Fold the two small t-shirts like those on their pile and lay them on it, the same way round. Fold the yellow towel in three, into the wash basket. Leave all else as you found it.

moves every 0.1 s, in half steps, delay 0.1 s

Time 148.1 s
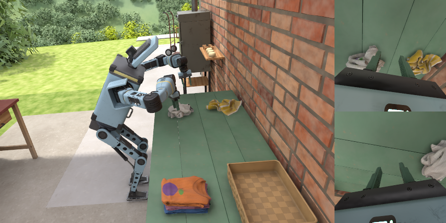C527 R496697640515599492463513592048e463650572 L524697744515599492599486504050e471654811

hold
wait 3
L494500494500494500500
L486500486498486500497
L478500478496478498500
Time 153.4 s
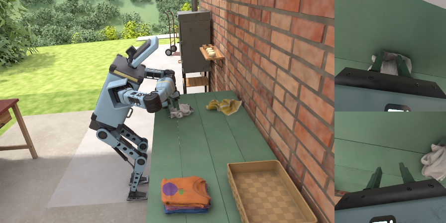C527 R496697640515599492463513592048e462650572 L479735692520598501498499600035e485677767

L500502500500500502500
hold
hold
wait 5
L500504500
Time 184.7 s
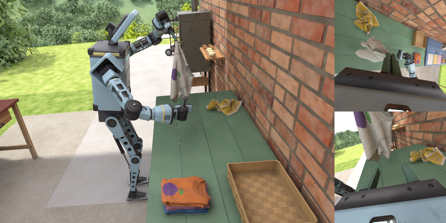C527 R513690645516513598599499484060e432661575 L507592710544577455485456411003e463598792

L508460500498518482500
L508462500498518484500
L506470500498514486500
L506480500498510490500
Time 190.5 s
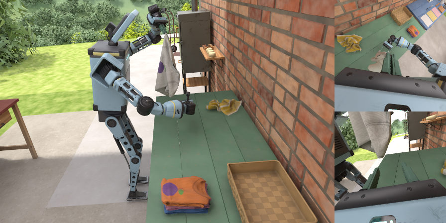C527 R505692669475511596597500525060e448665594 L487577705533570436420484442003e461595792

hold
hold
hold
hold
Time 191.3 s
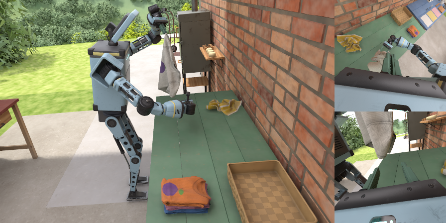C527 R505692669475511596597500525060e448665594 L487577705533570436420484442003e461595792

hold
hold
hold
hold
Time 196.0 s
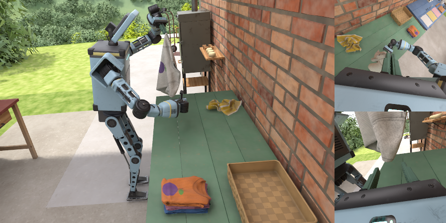C527 R494692678475511596597500525060e442668590 L487577705533570436420484442003e461595792

R485500528502500500500e500504504
R485500530
R487502530
R489500532
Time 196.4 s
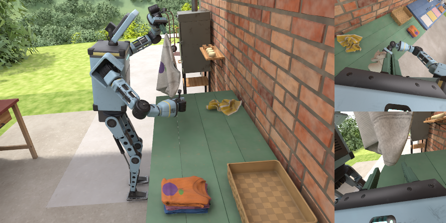C527 R490692684475510596597500525060e441669590 L487577705533570436420484442003e461595792

R489504534
R489504534
R491502536
R493504536
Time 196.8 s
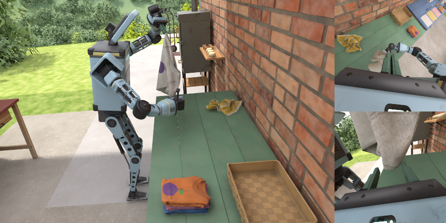C527 R488693691475510596597500525060e442670593 L487577705533570436420484442003e461595792

R497504530
R500502522
R500500510
hold
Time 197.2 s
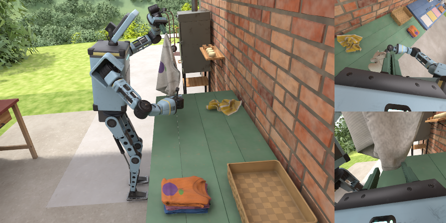C527 R487693697475510596597500525060e443672596 L487577705533570436420484442003e461595792

hold
hold
hold
hold
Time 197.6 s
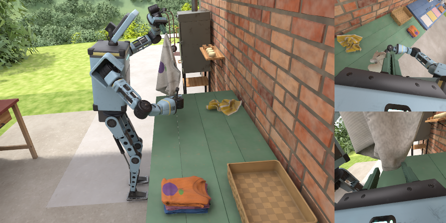C527 R487693697475510596597500525060e443672596 L487577705533570436420484442003e461595792

hold
hold
hold
hold
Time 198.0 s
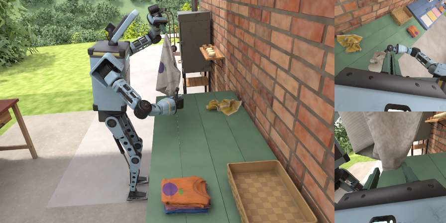C527 R487693697475510596597500525060e443672596 L487577705533570436420484442003e461595792

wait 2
R504500500500500500506
R508498500500500500519
R512496502
R512496504500500500511
R508498504
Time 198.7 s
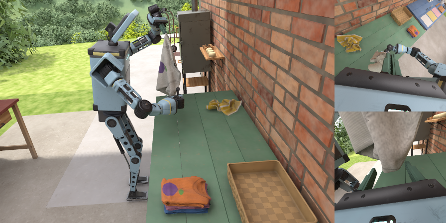C527 R489693697475510596597500525079e444672597 L487577705533570436420484442003e461595792

R506498504
R502498506
R500498508
R498498512
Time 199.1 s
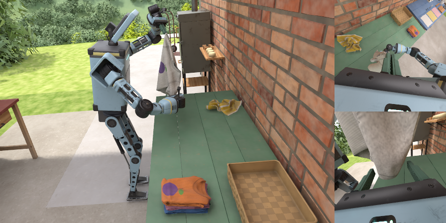C527 R490692699475510596597500525090e445671598 L487577705533570436420484442003e461595792

R498498512
R496500512
R496500508
R498500504
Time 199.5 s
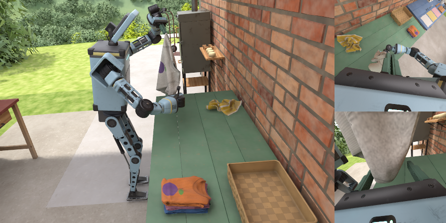C527 R490692701475510596597500525090e445672599 L487577705533570436420484442003e461595792

hold
hold
hold
hold
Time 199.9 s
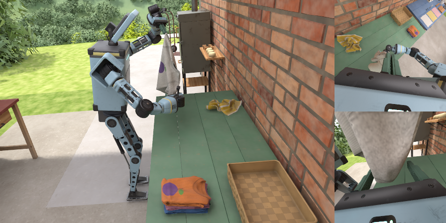C527 R489692701475510596597500525090e445672600 L487577705533570436420484442003e461595792

hold
hold
hold
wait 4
R500500500498498500485
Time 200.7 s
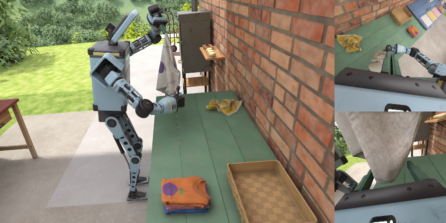C527 R489692701475510596597500525090e445672600 L487577705533570436420484442003e461595792

hold
R500500502500500500500
hold
hold
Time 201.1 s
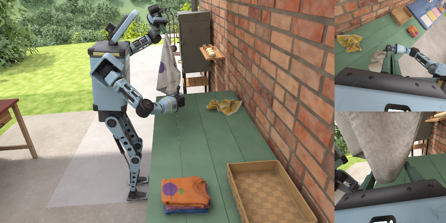C527 R489692702474511596597500526075e446672600 L487577705533570436420484442003e461595792

R500500498500500500485
R500500498
hold
hold
R498500500500500500490
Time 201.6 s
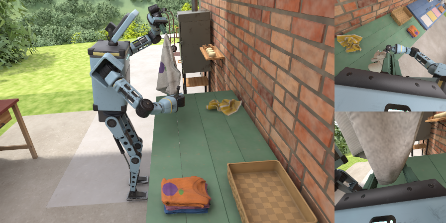C527 R489692701474511596597500526060e446672600 L487577705533570436420484442003e461595792

R498500498500500500490
R498500498500500500492
hold
R500500500500500500503
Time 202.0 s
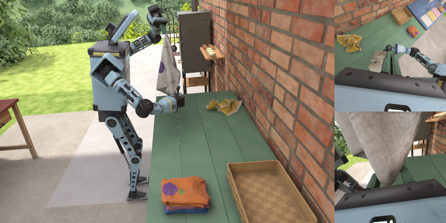C527 R489692701474511596597500526042e445672599 L487577705533570436420484442003e461595792

hold
R500500500500500500490
R500500500500500500490
R500500498500500500490
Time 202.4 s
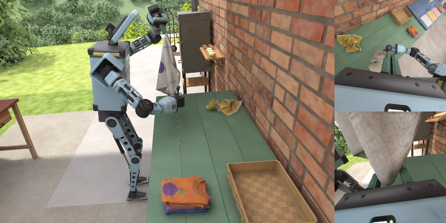C527 R489692701474511596597500526037e445672599 L487577705533570436420484442003e461595792

hold
hold
hold
R500500502500500500490
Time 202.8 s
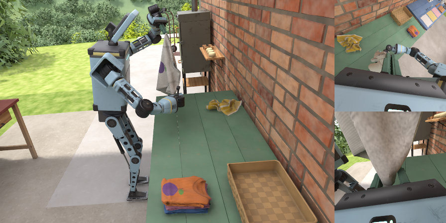C527 R489692701474511596597500526030e445672599 L487577705533570436420484442003e461595792

R500500502500500500503
R500500500
hold
R500500500500500500490
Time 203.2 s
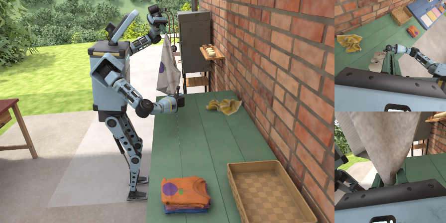C527 R489692701474511596597500526030e445672599 L487577705533570436420484442003e461595792

R498500500
R498500498
hold
hold
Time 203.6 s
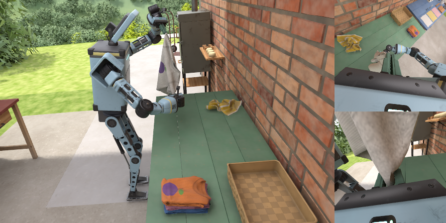C527 R489692701474511596597500526020e445672599 L487577705533570436420484442003e461595792

R500498500500500500490
R500498500500500500490
R498500500
hold
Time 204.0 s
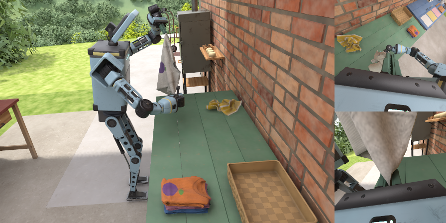C527 R489692701474511596597500526009e445672599 L487577705533570436420484442003e461595792

hold
R500500498500500500495
R500500498500500500495
hold
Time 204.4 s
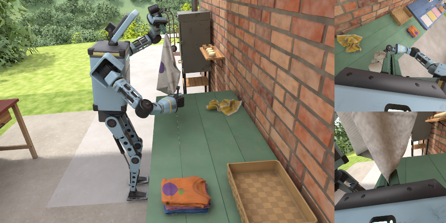C527 R489692701474511596597500526004e445672599 L487577705533570436420484442003e461595792

hold
hold
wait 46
R498500498
hold
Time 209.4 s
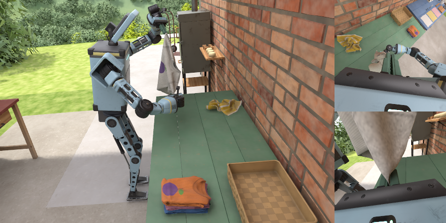C527 R489692700474511596597500526003e445672599 L487577705533570436420484442003e461595792

hold
R500500498
hold
hold
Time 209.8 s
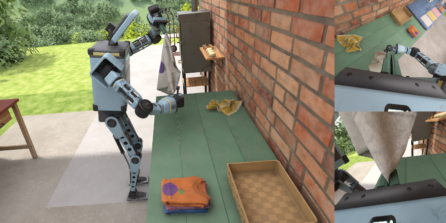C527 R488692700474511596597500526003e445672598 L487577705533570436420484442003e461595792

hold
hold
hold
hold
hold
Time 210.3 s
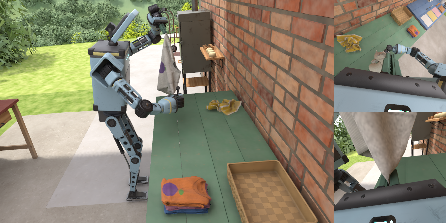C527 R488692700474511596597500526003e445672598 L487577705533570436420484442003e461595792

hold
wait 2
R504488490496504500500 L502502504500500498500
R508478478492508500500 L506506512500498496500
R515466464488514500500 L508510520502494494500
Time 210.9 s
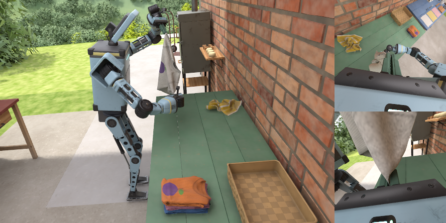C527 R489691699475512596597501525003e445671597 L487578705533570436420485441003e461595793

R519458458484516500500 L509512524502494494500
R521452454482518498500 L511514526502494494500
R523452455482518498500 L513514528502492494500
R521454454482518500500 L511514528504492494500
